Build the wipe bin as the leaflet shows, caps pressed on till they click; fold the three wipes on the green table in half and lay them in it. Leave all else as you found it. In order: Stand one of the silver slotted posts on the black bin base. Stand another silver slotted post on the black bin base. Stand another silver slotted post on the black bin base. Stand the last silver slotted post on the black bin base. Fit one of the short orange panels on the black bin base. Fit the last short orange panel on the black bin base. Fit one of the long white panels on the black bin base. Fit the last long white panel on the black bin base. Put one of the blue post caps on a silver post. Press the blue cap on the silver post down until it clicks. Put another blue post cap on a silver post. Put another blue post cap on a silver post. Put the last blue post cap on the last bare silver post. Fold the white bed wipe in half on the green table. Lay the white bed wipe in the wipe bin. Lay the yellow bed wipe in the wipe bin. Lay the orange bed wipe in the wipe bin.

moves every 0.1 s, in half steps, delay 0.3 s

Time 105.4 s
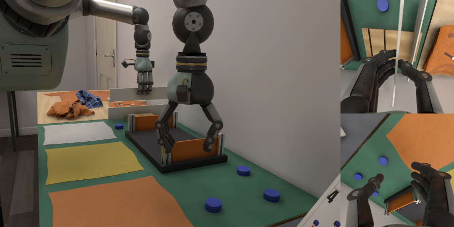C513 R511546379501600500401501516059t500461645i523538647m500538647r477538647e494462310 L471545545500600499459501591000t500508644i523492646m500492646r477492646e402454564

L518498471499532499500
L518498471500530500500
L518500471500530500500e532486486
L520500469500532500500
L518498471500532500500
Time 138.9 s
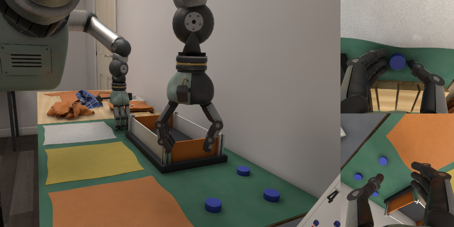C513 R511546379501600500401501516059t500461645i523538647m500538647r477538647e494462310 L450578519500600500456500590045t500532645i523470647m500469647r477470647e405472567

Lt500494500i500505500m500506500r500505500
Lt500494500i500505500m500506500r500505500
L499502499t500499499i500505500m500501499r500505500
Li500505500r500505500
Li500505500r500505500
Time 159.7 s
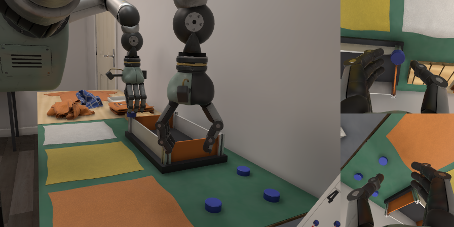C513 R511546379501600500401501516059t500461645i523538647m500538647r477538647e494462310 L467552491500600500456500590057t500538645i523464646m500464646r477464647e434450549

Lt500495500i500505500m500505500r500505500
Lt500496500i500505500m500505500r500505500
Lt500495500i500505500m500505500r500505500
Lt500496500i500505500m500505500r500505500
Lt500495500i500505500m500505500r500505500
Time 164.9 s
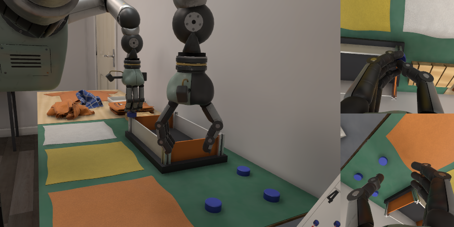C513 R511546379501600500401501516059t500461645i523538647m500538647r477538647e494462310 L467554491500600500456500590000t500505641i523505642m500495644r477505642e435451550

L496528504t500478486i500500501
Lt500477486m500521494
hold
Lt500478486
R500500503500502500500t500501500i500499500r500499500 L493522505t500482489i500497501m500516497r500496502
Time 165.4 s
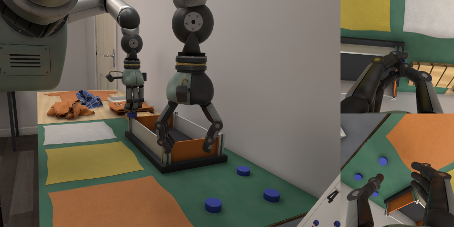C513 R511546378501600500401501516059t500461645i523538647m500538647r477538647e494462310 L467554491501600499456501590000t500502640i523512639m500492643r477512638e434452550

R503502503500506500500t500505499i500497500m500497500r500497500 L493512505t500499498i500482505m500503500r500482506
R509508502500516500500t500501500i500498500m500499500r500499500 L493490505t500520503i500467507m500487502r500473507
R514514499500526500500t500504500i500498500m500498500r500498500 L494460503t500526504i500465506m500481502r500471506
R515516498500530500500t500499500r500499500 L488438508501500501500t500524504r500479503e472458499
R515518498500532500500 L473436521r500484501e452460511
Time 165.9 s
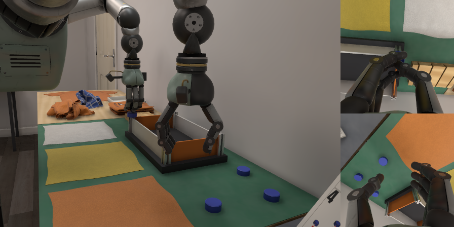C513 R511547379501600500402501518058t500462645i523537647m500537647r477537647e494462310 L467554491501600499456501590000t500502641i523507641m500491645r477507641e434451550

R515520498500534500500 L459450536501500501500t500508501e436476526
R517520499500534500500e510510507 L452466551e424486531
R517520499500532500500e510514507 L448478555e418490531
R517520499500532500500 L447480552e418512537
R517518499500532500500 L458482540e447564544
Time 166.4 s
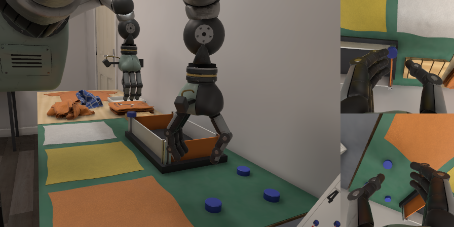C513 R516552378500600500410500545055t500463645i523535647m500536647r477536647e496462312 L462541496500600500456499590038t500528645i523473647m500472647r477475646e423444553

R514514499500528500500 L477492522e485578535
R514514499500524500500
R508510500501516499500
R501504499
hold
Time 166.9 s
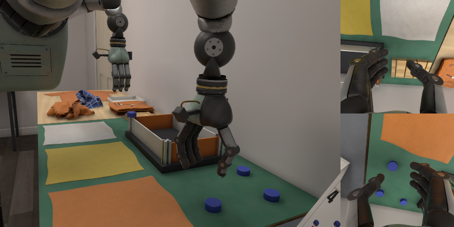C513 R521557378500600499427500569056t500463645i523535647m500536647r477536647e498464313 L451536507500600500456500590040t500529645i523473647m500472647r477473646e406453563

R497498500500500500500
hold
hold
hold
hold
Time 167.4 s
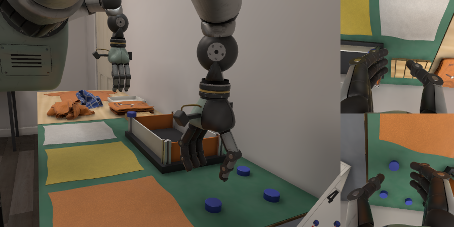C513 R523559378500600500433500574056t500463645i523535647m500536647r477536647e498465313 L451536507499600501456499590040t500529645i523473647m500472647r477473646e407453563

hold
L499500499
hold
hold
R499504499500504500500
R501512499500510500500
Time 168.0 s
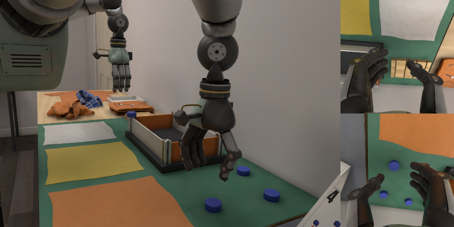C513 R523559378500600500433500574056t500463645i523535647m500536647r477536647e499465313 L452536507499600501456499590040t500529645i523473647m500472647r477473646e407453563

R504524498500518500500e509516505
R507532498500524500500e509522502
R508536500500528500500e510524504
R508536500501528499500e510522509
R506544500501520499500e509522505
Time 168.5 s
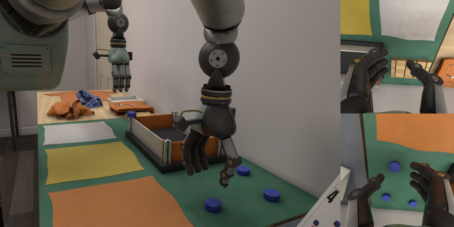C513 R524563378499600500440500580056t500463645i523535647m500536647r477536647e499466314 L452536507499600501456499590040t500529645i523473647m500472647r477473646e407453563

R503548500501510499500e509526505
R501540499500506500500
R499526499
R497512500
hold
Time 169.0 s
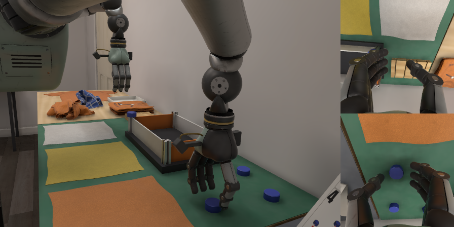C513 R526575377500600500456500590056t500463645i523535647m500536647r477536647e502473315 L452536507499600501456499590040t500529645i523473647m500472647r477473646e407454563

hold
hold
R500500500503500500500
R500504500504500501500
R499506499506500503500e492512490
R499504499506498503500e491516489
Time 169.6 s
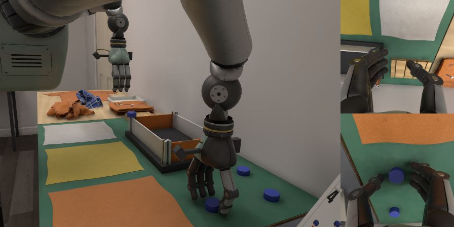C513 R526577377500600500456500590056t500463645i523535647m500536647r477536647e502474316 L452536507499600501456499590040t500529645i523473647m500472647r477473646e407453563

hold
R499502499
hold
hold
Rt500503500i500496500m500496500r500496500
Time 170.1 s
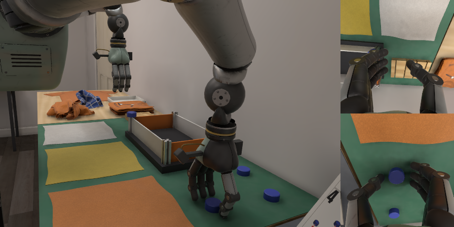C513 R526578377498600504456496590055t500463645i523535647m500536647r477536647e500476313 L451536507499600501456499590040t500529645i523473647m500472647r477473646e407453563

Rt500505500i500495500m500495500r500495500
Ri500495500m500495500r500495500
Ri500495500m500495500r500495500
Rt500505500i500494500m500495500r500494500
Ri500494500m500495500r500494500
Ri500494500m500495500r500494500
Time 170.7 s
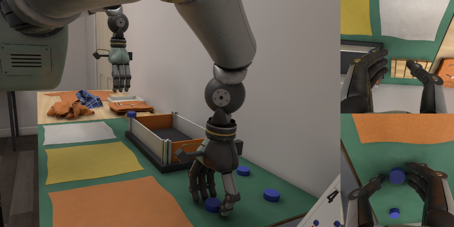C513 R526578377498600503456496590049t500464645i523531647m500531647r477531647e500476314 L452536507499600501456499590040t500529645i523473647m500472647r477473646e407453563

Rt500505500i500494500m500495500r500494500
Ri500494500m500495500r500494500
Ri500494500m500495500r500494500
Rt500501500i500494500m500495500r500494500
Ri500494500m500495500r500494500
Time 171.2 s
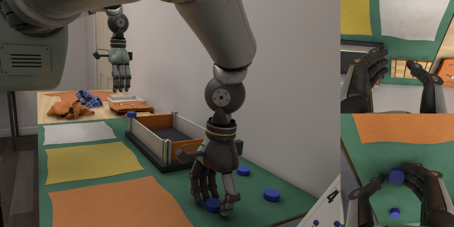C513 R526578377498600503456496590041t500465645i523522647m500524647r477522647e501476314 L452536507499600501456499590040t500529645i523473647m500472647r477473646e407453563

Ri500494500m500495500r500494500
Rt500501500i500494500m500495500r500494500
Rt500501500i500494500m500495500r500494500
Ri500494500m500498500r500494500
Ri500494500m500500499r500494500
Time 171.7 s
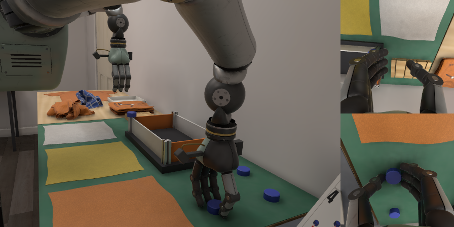C513 R526578377498600503456496590035t500464645i523514647m500517647r477514647e501476314 L451536507499600501456499590040t500529645i523473647m500472647r477473646e407453563

Ri500499499m500498499r500499499
Rt500514497i500494497m500492497r500494497
Rt500527492i500489494m500485495r500489494
Rt500535487i500485492m500482492r500485492
Rt500531488i500489494m500479491r500489494
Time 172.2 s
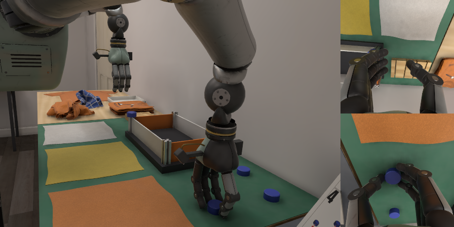C513 R526578377498600503456496590034t500464645i523507647m500516647r477507647e501476314 L451536507499600501456499590040t500529645i523473647m500472647r477473646e407453563

Rt500530488i500493497m500473489r500488495
Rt500528489i500497499m500470487
Ri500498500
hold
hold
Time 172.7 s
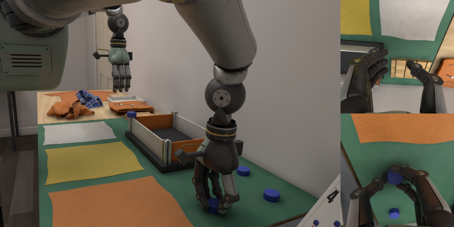C513 R526578377498600504456495590029t500472643i523495641m500518647r477501644e500477313 L452536507499600501456499590040t500529645i523473647m500472647r477473646e407453563

R497490500
R497476500
R499452499
R497432500
R495424506
R492426512
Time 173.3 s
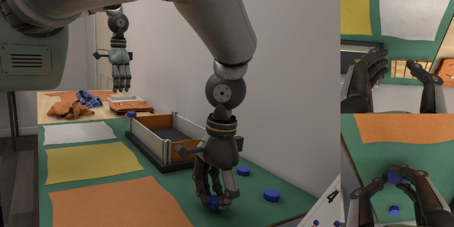C513 R526575377498600504456495590029t500472643i523495642m500518648r477501644e500476313 L452536507499600501456499590040t500529645i523473647m500472647r477473646e407453563

R487438529
R481450548
R476468562501500501500e536470541
R474482571e541460550
R472490572501500501500e541458553
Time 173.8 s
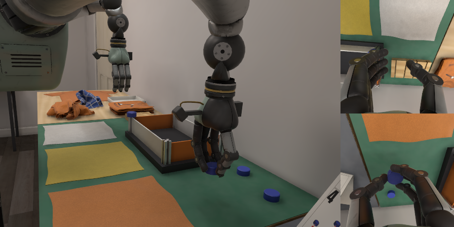C513 R524557382498600504456495590029t500472643i523495642m500518648r477501644e499472312 L452536507499600501456499590040t500529645i523473647m500472647r477473646e407453563

R472492569e540464560
R471492571501500501500e538470562
R471494571t500528490m500469486r500488494
R471496571
R472498572503500500500
